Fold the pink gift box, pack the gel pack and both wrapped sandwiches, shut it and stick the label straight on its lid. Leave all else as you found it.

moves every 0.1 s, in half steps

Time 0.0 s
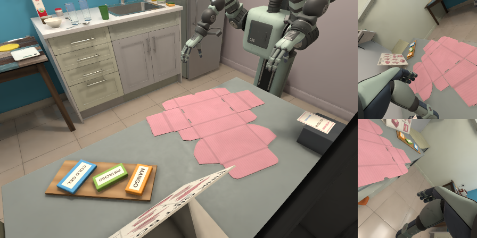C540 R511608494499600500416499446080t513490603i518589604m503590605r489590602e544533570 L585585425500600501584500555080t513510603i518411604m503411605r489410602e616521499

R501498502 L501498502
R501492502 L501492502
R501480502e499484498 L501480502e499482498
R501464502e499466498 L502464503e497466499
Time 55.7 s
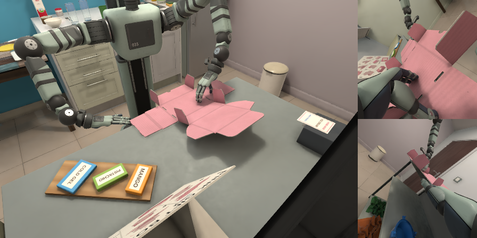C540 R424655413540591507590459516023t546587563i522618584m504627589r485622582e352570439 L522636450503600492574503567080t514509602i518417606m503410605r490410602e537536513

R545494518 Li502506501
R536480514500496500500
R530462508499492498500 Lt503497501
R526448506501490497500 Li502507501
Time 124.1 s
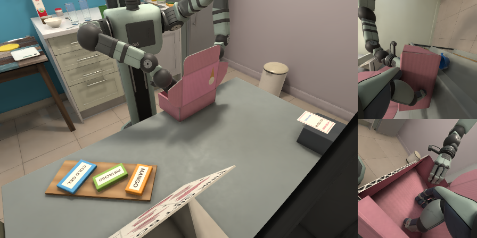C540 R499635429505600494578500562047t512511604i516571605m503570605r490571603e416560432 L525631452515582445581522554005t515468603i518450604m503450605r490449602e541537519

L498544501r500503499
L501550502
L501552502t501482493
L501554502
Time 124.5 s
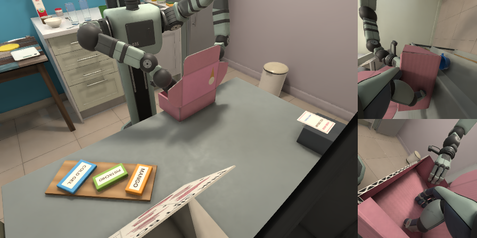C540 R498635429505600493578500562047t511512604i516571605m503570605r490571603e417560432 L525631452513583445581523554005t514468603i518450603m504450605r489449602e542538518

R502504495500500500500 L502504495500500500500
hold
hold
Lm500504498
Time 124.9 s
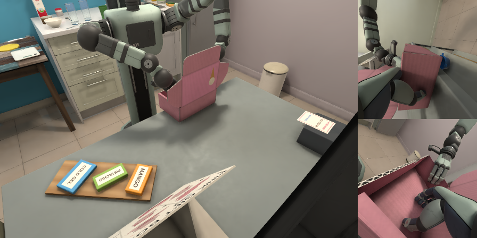C540 R499635428505600493579500562047t514510604i517570605m503570605r490571603e416560432 L525631451513583446580523555005t514468603i518451604m504450605r489449602e541537519

hold
R495508498 Lt502476489i499508497m500506497r500503499
R493512499503500501500 L497506499t503474487i499510496m500507497r500504499
R488518500 L497506499500502500500
R484526500503502501500 L497504499502502503500
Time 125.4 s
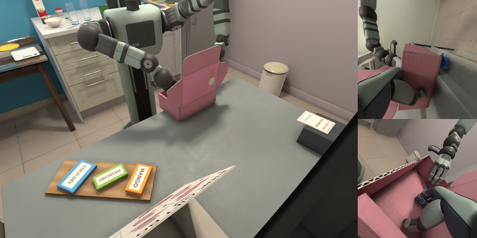C540 R499635428505600494579500562047t513510604i517570605m503570605r490571603e416560432 L525631451514583446581523555004t514467603i517451603m503450605r489449602e541537519

R483532498 L499502498507502508500
R484536500 L501500497515504514500
R486538499504500503500 L503496496518506515500
R486538499 L501496497508506507500
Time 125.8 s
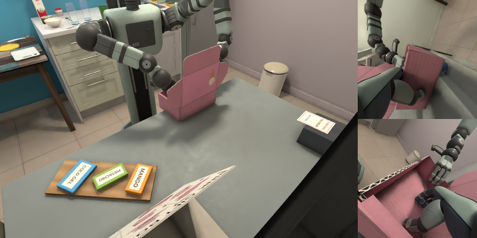C540 R498635428506600494579499561046t511512604i516572605m503570605r490571603e415560432 L525631451505589455580523555004t513467603i517450604m503450605r489449602e541536518

L499494498495504496500
L498494501483500486500
L497494502479500482500i500511495m501508496r501505498
L498494501484500488500
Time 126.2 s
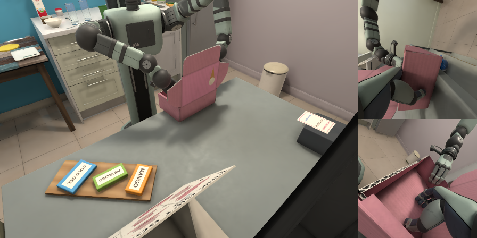C540 R498635428505600494579499561046t511513604i516572605m503570605r490571603e415560432 L525631451512584448583520553004t515467603i517450604m503450605r489449602e540536519

L498494501490500494500
hold
Lt500476487
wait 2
L498498501t499478489i499509496
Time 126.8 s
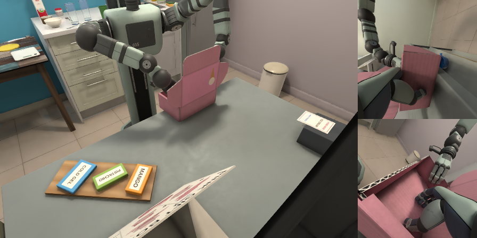C540 R498635428505600494579499561046t511513604i516572605m503570605r490571603e415560432 L525631451515583446583520553004t515467603i518450604m504450605r490449602e540536519

L498502501t498481491i499507497m500507496r500504499
L498508501497502499500t498483493i499506498m500506497
L498514501t498485493i499505498m500505497r500503499
L498520501t498486495i500504499r501504499
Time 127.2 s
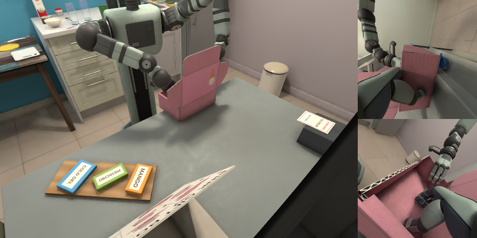C540 R498635428506600494579499561046t510513604i516572605m503570605r490571603e415560432 L525631451514583445583520552005t514467603i517450604m504450605r489449602e541537518

L500528500498500497500t499487495i500504499m500504498
L500534500t501486495i500503499r500503499
L500540500t501486495m500503499
L500542500t501487495
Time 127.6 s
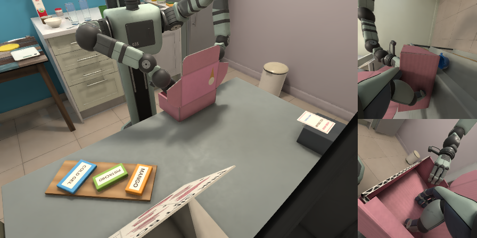C540 R498635428506600494579499561046t509512603i516572605m503570605r490571603e416560432 L525632451515582445582521553005t513468603i518450604m504450605r489450602e541538518

hold
L503542501502502495500
hold
hold
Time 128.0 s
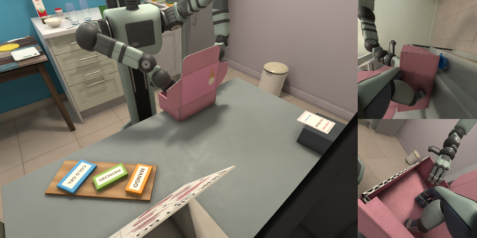C540 R498635428506600494579499561046t509513603i516572605m503570605r490571603e415560432 L525632451514583446582521553005t512468603i518450604m504450605r489450602e541538518

R489530497 L502540499501500493500
R489522497 L502538499501498490500
R492510493497500499500 L499534498505496488500
R495500491489500492500t504499501i501497501m500499501r500498500 L499530498506494485500
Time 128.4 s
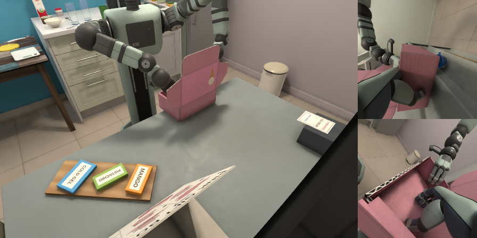C540 R498635428507599491579500561047t511512604i517572605m503571605r490571603e415559432 L525632451518584449581517556005t512467603i518450604m504450605r489449602e539536517

R499496487478500481500i501499500m500500501r500496500 L498526497506494483500
R505496481466502473500t501508499i500495500m500498500 L497522495509492483500
R507496480463502470500t501514498i500493500m500496499 L496518493509490483500
R507496475465500471500t501518497i500490500m500494499 L497516486507490484500
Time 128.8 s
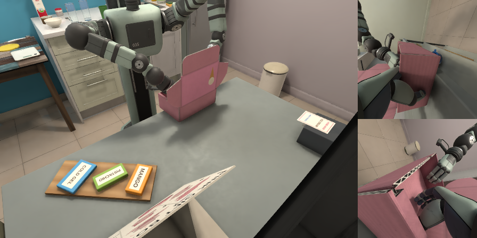C540 R499634424525591467579500561034t513520603i517566605m503568605r490567603e408558430 L525632451527585455580507560005t513468603i517450603m504450605r489450602e534531515

R503500461475500480500t500495501i500499500m500499500e477514492 L496514468505494488500t502487495
R500502447484502488500t500492501i501500500m500500501 L494510448502498492500
R495502438t500488502i500503500m500500501 L494510437
R493502435499504498500m500499500 L493508430501502497500
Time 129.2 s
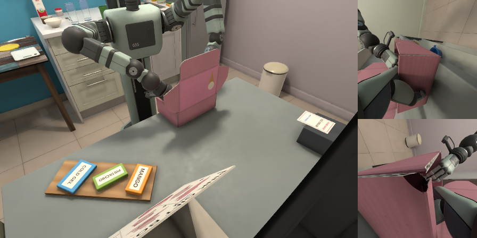C540 R499634411532585458580500560038t513515604i518565605m503566606r490567603e404560429 L524632440531584456579502561005t513468603i518450603m504450604r489450602e528531508

R492502433t500497500 L494508428
R492502433500502500500 L495510430500502500500
R493500435500504500500 L494508432500502500500
R493500439 L494508437500502500500
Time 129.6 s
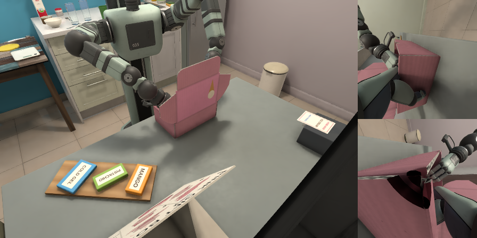C540 R498634396531585457582499558040t513513604i517566605m503566605r490567603e406563429 L523632424531584456581502559005t513468603i518450604m504450605r489450602e524536501

R494502453500502500500 L496508452500502500500
R496502468 L496508468
R498500485r500499500 L499508482
R498500497
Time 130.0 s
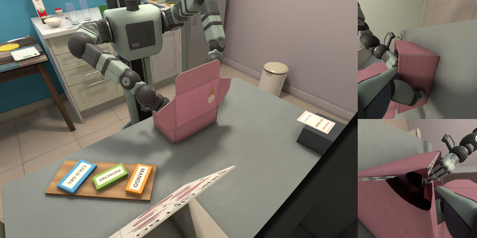C540 R497634390530585457582499557040t513513604i517566605m503566605r490566603e408565429 L522632418530584455581502559005t513468603i518450603m504450605r489450602e523539497

Lt501487495
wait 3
R497502499
hold
R497502499
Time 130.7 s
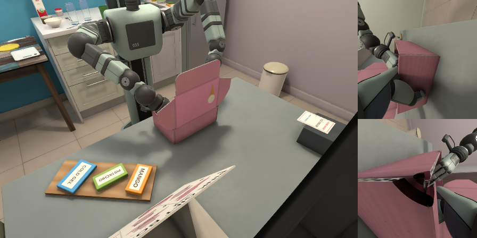C540 R497634390530585457582499557040t513513604i517566605m503566605r490566603e408565429 L522632418530584455581502559005t513468603i518450603m504450605r489450602e523539497

hold
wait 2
L500500500
hold
Li500504499m500504498
